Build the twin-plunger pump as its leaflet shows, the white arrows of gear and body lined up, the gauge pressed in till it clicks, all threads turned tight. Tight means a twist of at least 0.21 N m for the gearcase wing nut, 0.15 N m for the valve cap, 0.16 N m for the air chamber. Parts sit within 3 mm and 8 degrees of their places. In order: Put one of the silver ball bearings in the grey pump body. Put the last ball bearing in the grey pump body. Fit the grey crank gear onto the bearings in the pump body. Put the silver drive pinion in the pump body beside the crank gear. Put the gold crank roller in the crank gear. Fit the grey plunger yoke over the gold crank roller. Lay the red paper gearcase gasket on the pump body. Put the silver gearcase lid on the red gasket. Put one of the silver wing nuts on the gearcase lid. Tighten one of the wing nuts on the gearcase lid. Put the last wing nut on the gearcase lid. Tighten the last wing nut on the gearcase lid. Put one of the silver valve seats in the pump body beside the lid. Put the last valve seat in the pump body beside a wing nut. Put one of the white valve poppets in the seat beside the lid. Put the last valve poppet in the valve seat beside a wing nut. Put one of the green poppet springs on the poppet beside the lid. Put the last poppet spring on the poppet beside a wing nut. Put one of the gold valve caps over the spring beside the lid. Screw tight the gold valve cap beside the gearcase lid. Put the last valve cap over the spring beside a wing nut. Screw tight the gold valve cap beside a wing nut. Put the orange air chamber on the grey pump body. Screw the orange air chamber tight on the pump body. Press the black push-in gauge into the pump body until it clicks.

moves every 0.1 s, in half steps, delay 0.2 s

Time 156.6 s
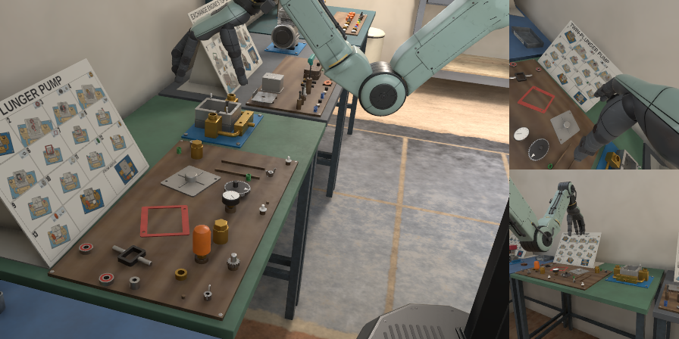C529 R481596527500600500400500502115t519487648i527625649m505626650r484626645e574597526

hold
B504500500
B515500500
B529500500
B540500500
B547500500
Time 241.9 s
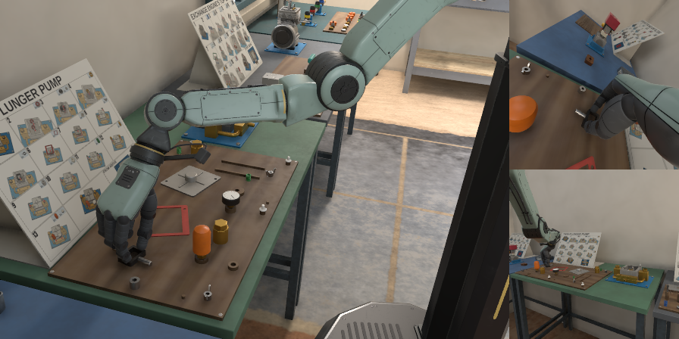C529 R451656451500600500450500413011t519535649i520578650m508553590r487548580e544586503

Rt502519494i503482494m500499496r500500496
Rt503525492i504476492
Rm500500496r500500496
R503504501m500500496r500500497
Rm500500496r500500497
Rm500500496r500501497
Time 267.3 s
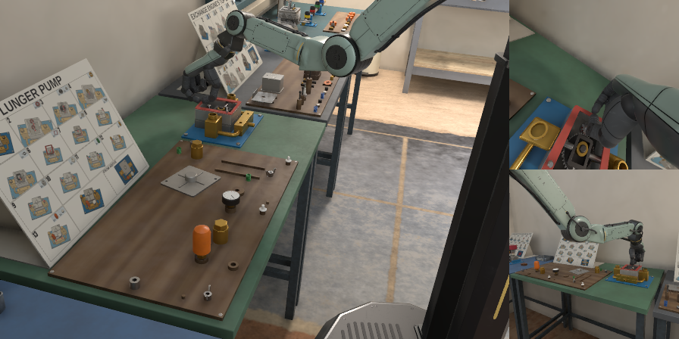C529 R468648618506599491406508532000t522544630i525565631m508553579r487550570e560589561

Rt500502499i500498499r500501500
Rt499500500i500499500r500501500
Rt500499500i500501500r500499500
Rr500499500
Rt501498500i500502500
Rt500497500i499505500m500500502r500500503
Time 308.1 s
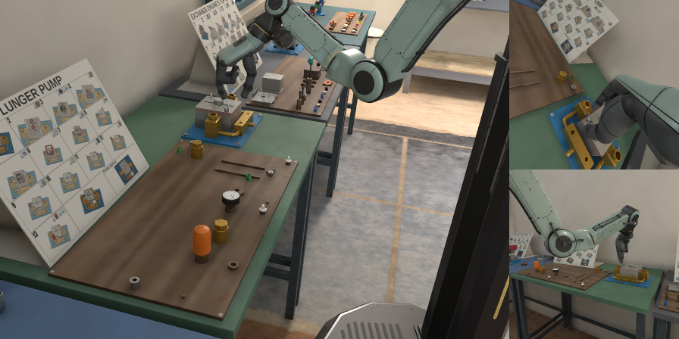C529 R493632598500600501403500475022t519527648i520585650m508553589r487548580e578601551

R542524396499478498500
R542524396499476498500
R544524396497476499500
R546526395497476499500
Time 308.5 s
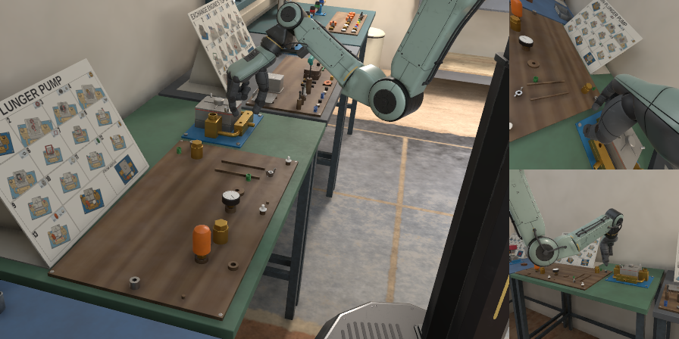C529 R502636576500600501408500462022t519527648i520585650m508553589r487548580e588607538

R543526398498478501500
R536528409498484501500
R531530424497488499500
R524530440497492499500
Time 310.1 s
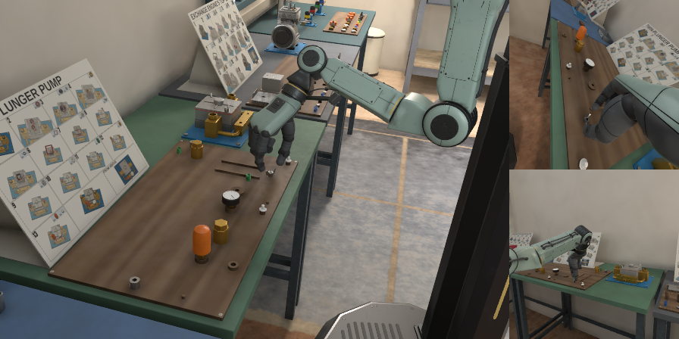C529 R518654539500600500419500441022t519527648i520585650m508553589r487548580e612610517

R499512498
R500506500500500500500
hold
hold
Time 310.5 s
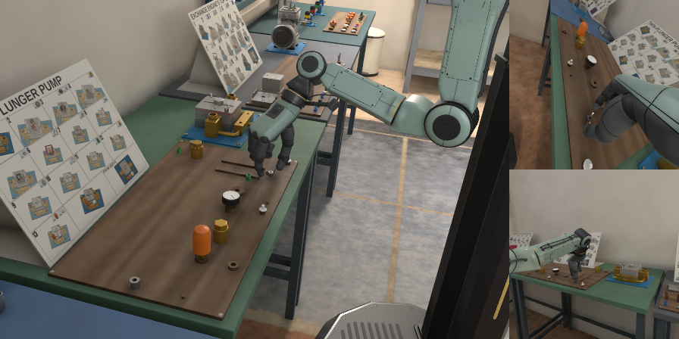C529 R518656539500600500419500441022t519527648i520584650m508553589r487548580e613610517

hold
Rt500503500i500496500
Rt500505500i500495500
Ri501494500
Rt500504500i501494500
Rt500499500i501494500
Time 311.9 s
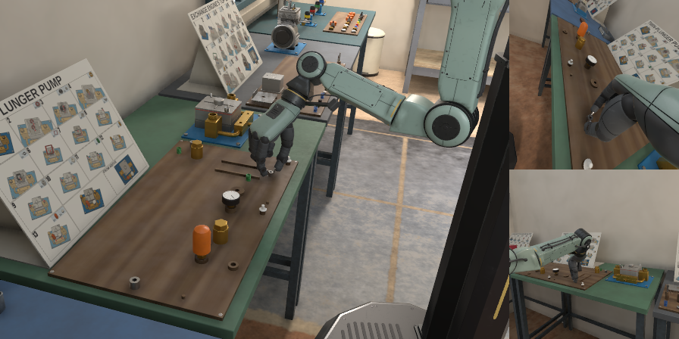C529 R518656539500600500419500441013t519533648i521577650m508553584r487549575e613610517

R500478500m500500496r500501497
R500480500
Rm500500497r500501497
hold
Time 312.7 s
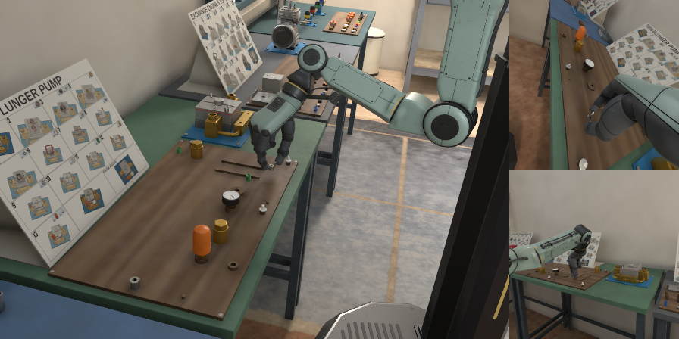C529 R518652539500600500419500441014t519533648i521577650m508553576r487550568e612610517

R488470524
R479468542500502500500
R469470561500506500500
R461470579500512500500
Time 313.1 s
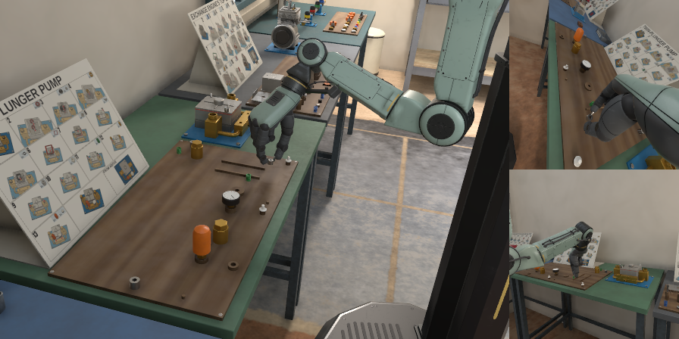C529 R516647542500600500419500442014t520533648i521577650m508554576r487551567e607610520

R455470592499516498500
R452472599501520497500
R449472603502524499500
R448472605502528499500
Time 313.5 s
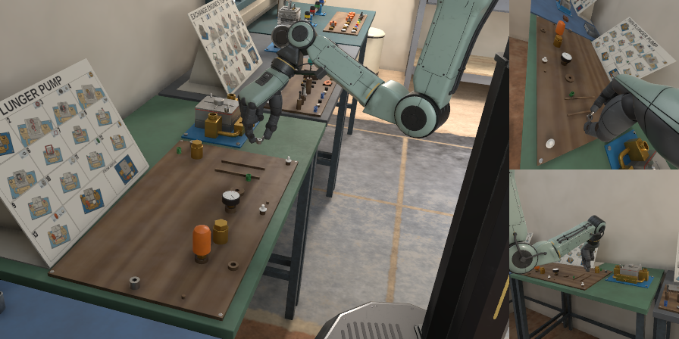C529 R507641560500600499413500450014t520533648i521577650m508554576r487551567e594609531

R448472605502530499500
R448472605502530499500
R448470605503530501500
R448470605503530501500
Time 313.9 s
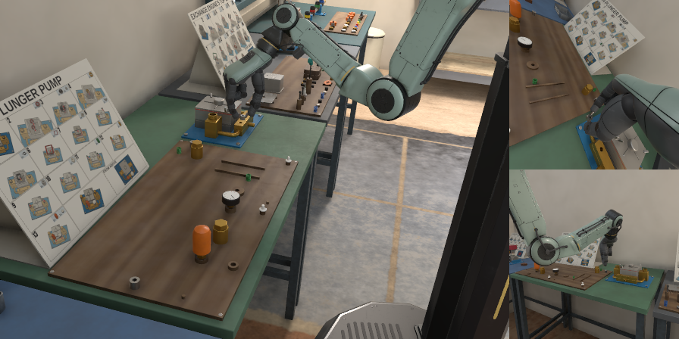C529 R498635581501600499406501466014t520533648i521577650m508554576r487551567e584605541

R448472605503528501500
R448474605503526501500
R452482599503522501500
R455494592503518501500
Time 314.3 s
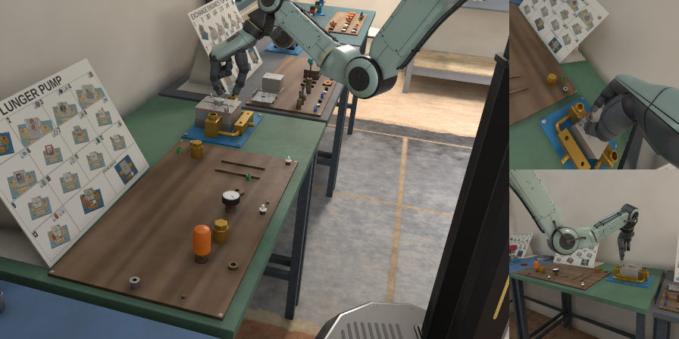C529 R486629604502600499401501488014t520533648i521577650m508554576r487551567e572597555

R462510574503512501500
R474530550503506501500
R485540529
R493538511503502501500
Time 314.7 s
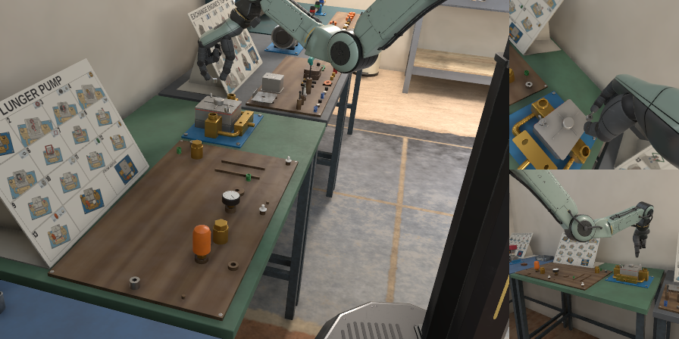C529 R476628624502600498400502501014t520533648i521577650m508554576r487551567e563587568

R498526501
hold
hold
hold
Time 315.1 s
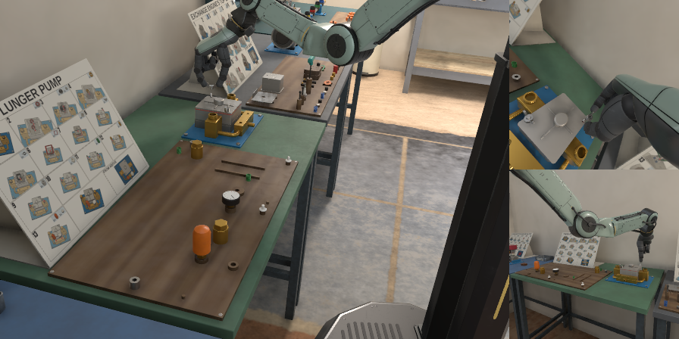C529 R475635628502600499400502503014t520533648i521577650m508554576r487551567e562585570

hold
R499502498502500499500
R499504498503500497500
R499506498
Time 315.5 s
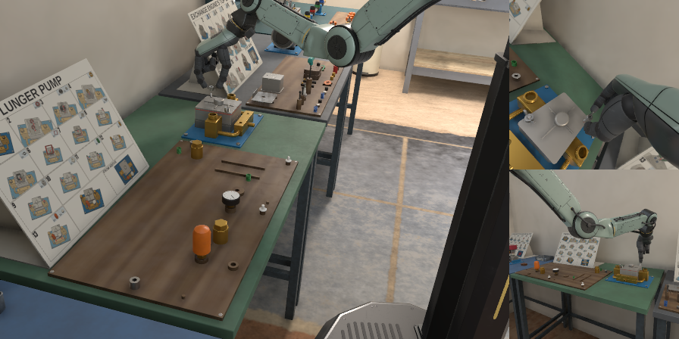C529 R475636628502600500400502503014t520533648i521577650m508554576r487551567e562585569

R499506498
R500506500
R500506500
R500506500
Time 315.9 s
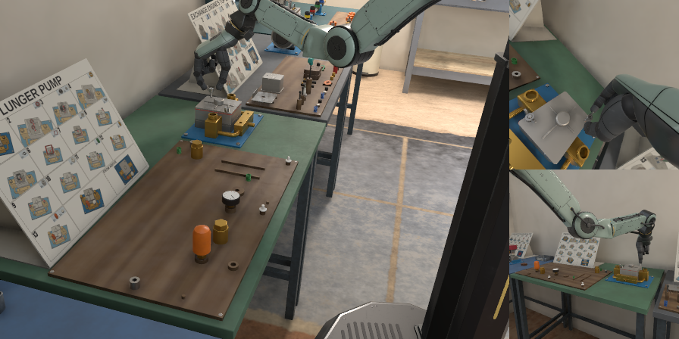C529 R474637628503600501400503503014t520533648i521577650m508554576r487551567e562586569

R500506500
R500506500
R500506500
R500508500
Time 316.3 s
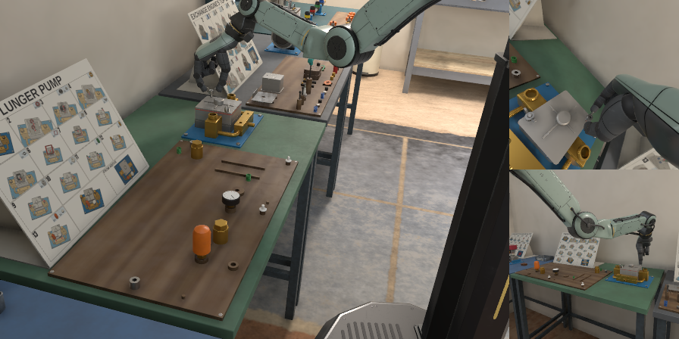C529 R474639628503600501400503503014t520533648i521577650m508554576r487551567e562586569

R500508500
R500506500
hold
hold
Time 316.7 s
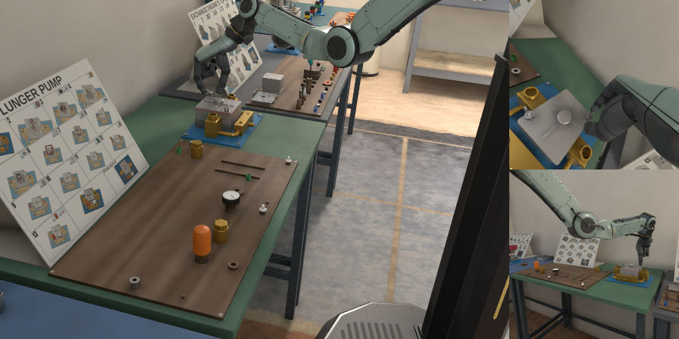C529 R474640628503600501400503503014t520533648i521577650m508554576r487551567e562586569

Rt502509498i501492498
Rt500503500i500497500
Rt500499500i500501500
hold
Rt500499500
Rt500499500i500501500
Rt500497500i499503500
Rt500496500i499504500
Rt500497500i499504500m500499503r500499502
Rt500499500m500499507r500499506
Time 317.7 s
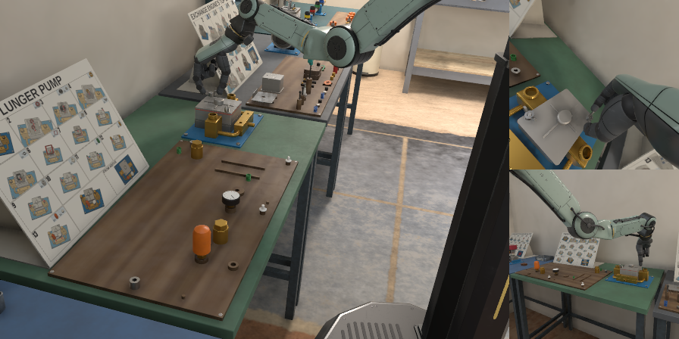C529 R474640628503600501400503503018t520530648i521580650m508554576r487551567e562586569

R501500497m500498509r500497508
R508498486499500503500m500499508r500498508
R515498477498500507500m499500506r500499506
R523498481m500500503r500500504
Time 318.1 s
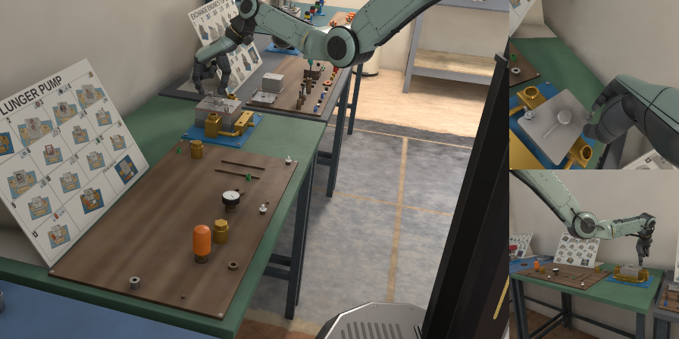C529 R475640627503600501400503503022t519528648i520585650m508552584r487549574e563587568

R523500493m500501502
R510500509m500501502
R495502521r500500501
R495500527
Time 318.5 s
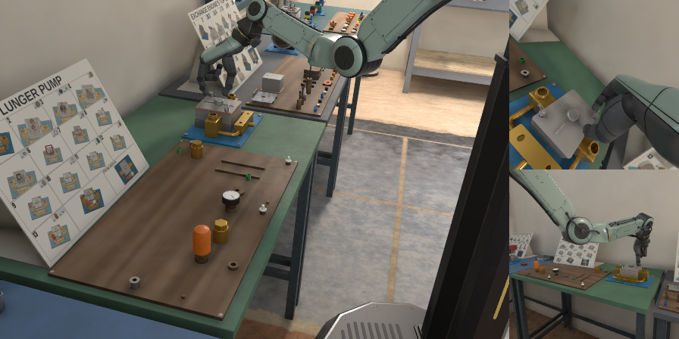C529 R479640624500600500400500503022t519528648i520585650m508552588r487548579e567590565

R504500528
R515500524i499501500
R522500519
R527500509
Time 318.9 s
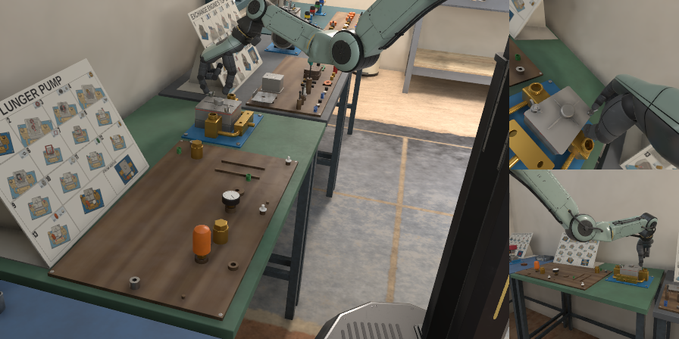C529 R478640629500600500400500502022t519528648i520585650m508553590r487548580e565588569

R530500499
R527500488i500496499
R519502478i500494499
R508502471
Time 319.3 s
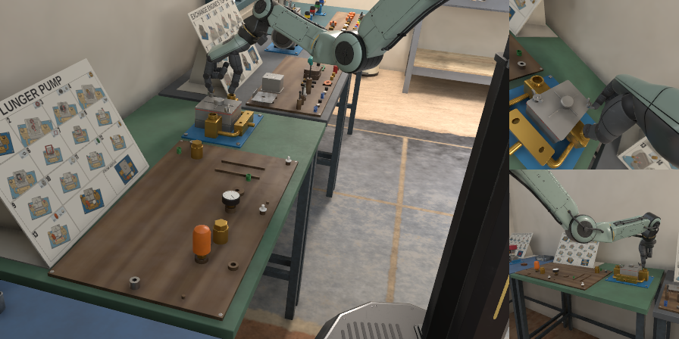C529 R483640631499600500400499503024t519528648i519589651m508553590r487548580e568589569

R499502468i500494499
R488502473i500494499
R477502479
R470502490i499501500
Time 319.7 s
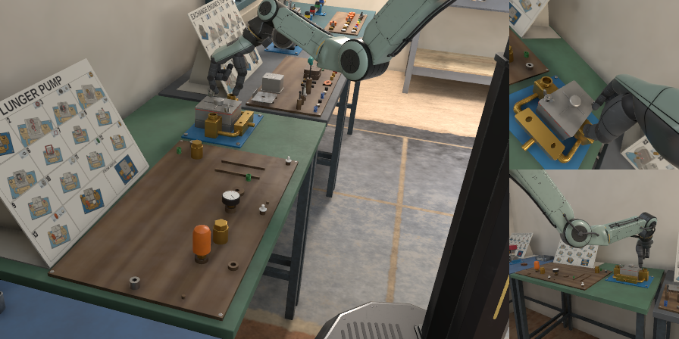C529 R485640626499600500400499503021t519528648i520582649m508553590r487548580e570593564

R470502501i499503500
R476502511i499506501
R482500520i498507501
R491500527i498509502
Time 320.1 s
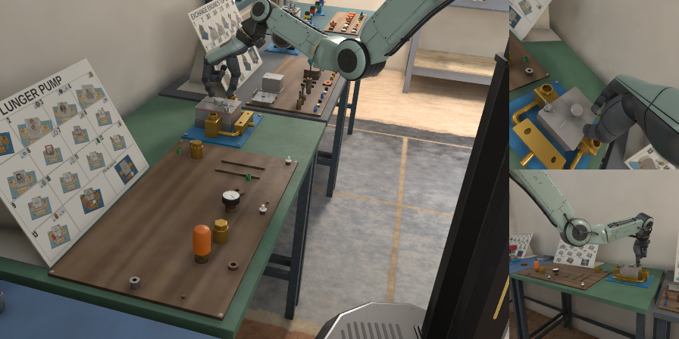C529 R480640624500600500400500503018t519528648i521577648m508553590r487548580e567590565

R501500532i497509502
R511502530i498509501
R520502525
R526500512i499501500
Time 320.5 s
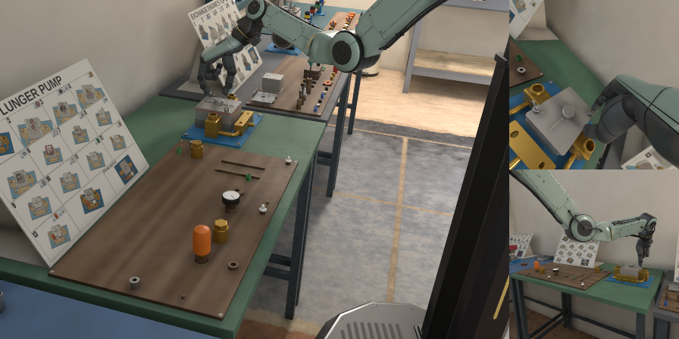C529 R478640629500600500400500502023t519528648i519587650m508553590r487548580e565587569

R530498499i499497500
R527498488i500494500
R522502479i500492499
R512502474i501490499
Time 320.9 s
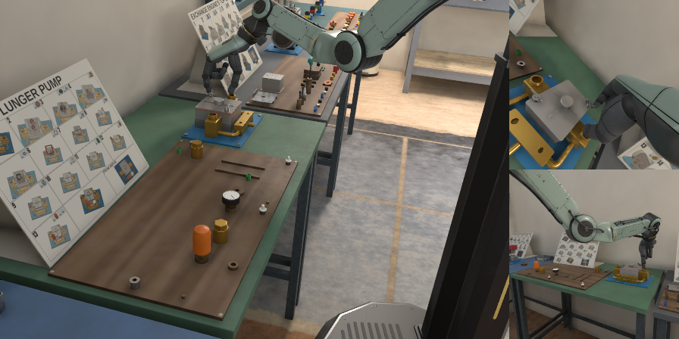C529 R484640631500600500400500503026t519528648i518593651m508553590r487548580e569590568

R501502470i501491499
R487504466i501491499
R479502474i500494499
R473502485
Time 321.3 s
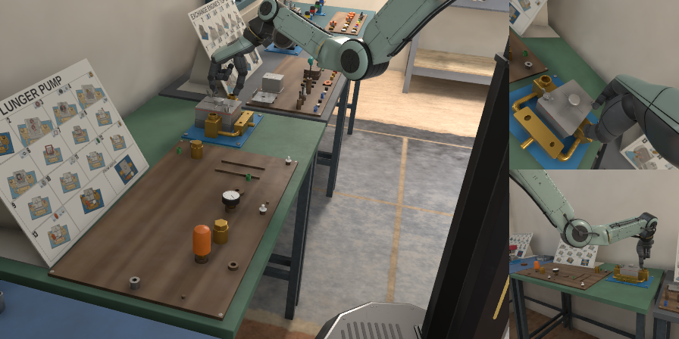C529 R486640626499600500400499503022t519528648i520584650m508553589r487548580e571593564

R470502499i499502500
R474502510i499504500
R479502519i498506501
R488500524i498508501
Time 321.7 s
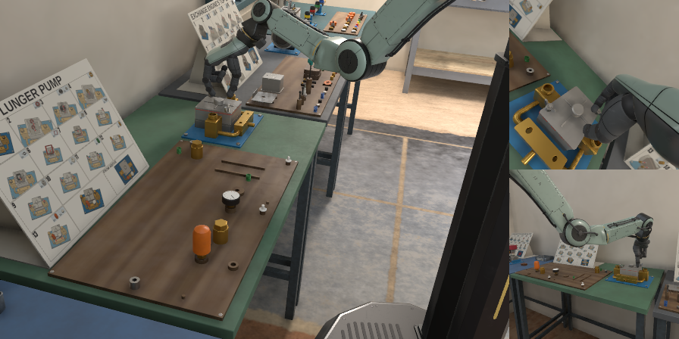C529 R480640624500600500400500503018t519528648i521577649m508553590r487548580e567591565

R497498533i497511502
R510500533i498509502
R519502527i498507501
R525500514
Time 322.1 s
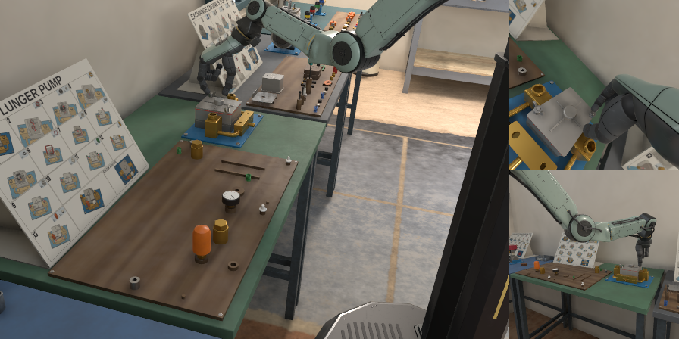C529 R478640628500600500400500502022t519528648i520585650m508553590r487548580e565587569

R529500502i499499500
R527500492i500496500
R524500485i500494499
R515500477i500491499
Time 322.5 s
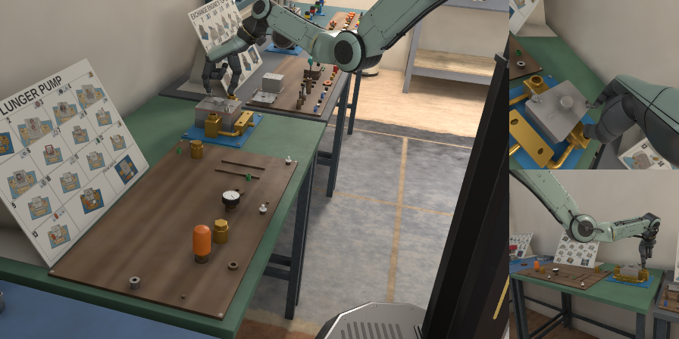C529 R483641631500600500400500502026t519528648i518593651m508553590r487548580e568590568

R505502468i501490499
R491504465i501490499
R482504470
R473502480i500497499
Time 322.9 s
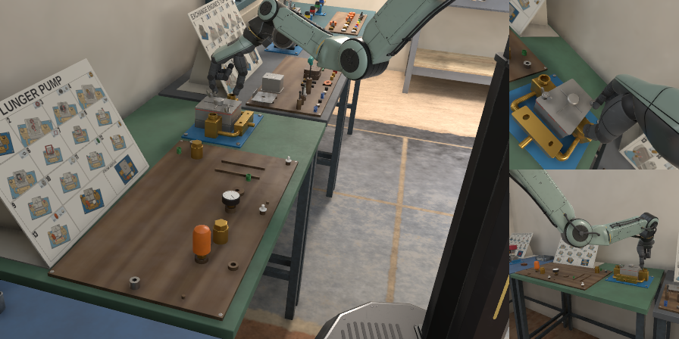C529 R486640627499600500400499504023t519528648i519586650m508553590r487548580e571593564

R470502494i499501500
R473500508i499503500
R478500517i498506501
R485500523i498507501
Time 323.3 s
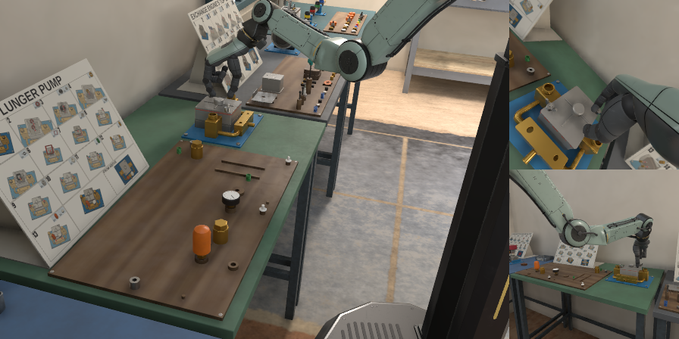C529 R481641624500600500400500503019t519528648i521578649m508553590r487548580e568592564

R494500530i498509502
R506500532i498509502
R515502529i498508501
R523502521
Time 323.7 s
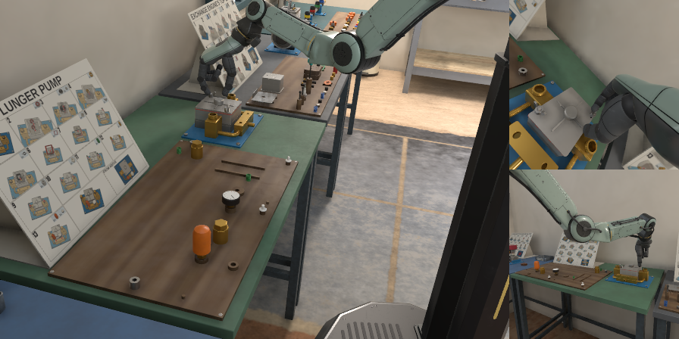C529 R478641628500600500400500502021t519528648i520583650m508553590r487548580e565588569

R529500508i499500500
R529500493i500497500
R524500485i500495500
R518500478i500492499
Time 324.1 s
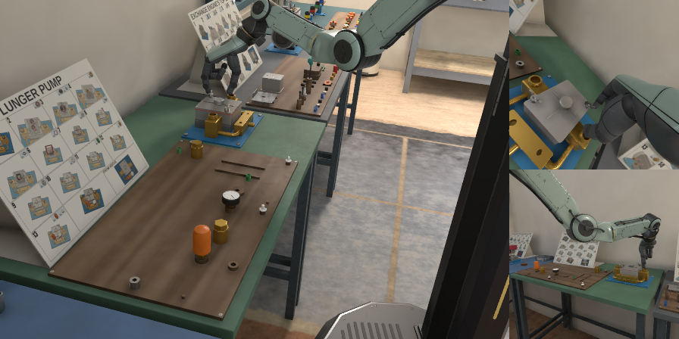C529 R483641631500600500400500502026t519528648i519592651m508553590r487548580e568589568

R508502471i501491499
R496504467i501491499
R484504468i500492499
R474502476i500494499
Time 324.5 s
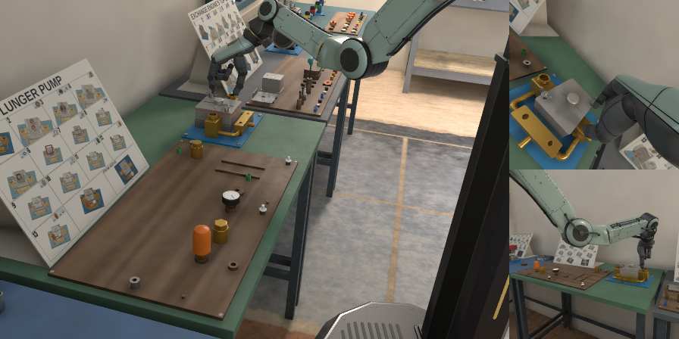C529 R486640629499600501400499504024t519528648i519588650m508553590r487548580e571592565

R470502488
R472502504i499503500
R477500513i499505501
R486500509i498507501
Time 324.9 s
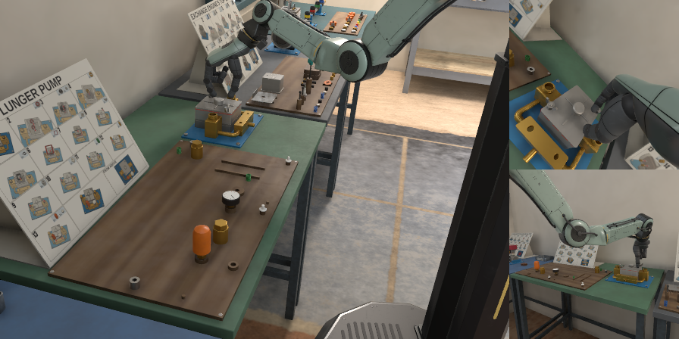C529 R481641624500600500400500503018t519528648i521577649m508553590r487548580e568591565

Ri498509501
Ri498509501
Ri498508501
Ri498507501
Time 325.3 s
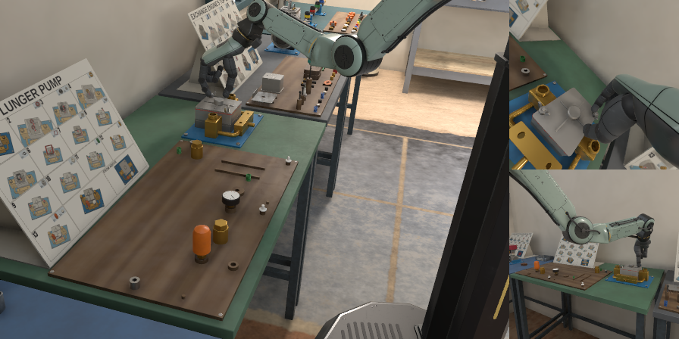C529 R479641625500600500400500502020t519528648i520581649m508553590r487548580e566590566

R498500505i498506501
R498502511
R503502520
R514502525
